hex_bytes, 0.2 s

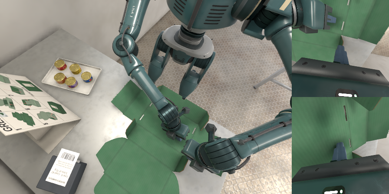R 201 654 103, 43 86 -29, 71 -52 -48, 0. L 204 548 18, 0 100 0, 84 0 -55, 0. Base. Camera 670, 6 90 43, 100 -6 0

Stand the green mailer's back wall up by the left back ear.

800800800800800800FFF5DB7FF825800800800FFF800800800
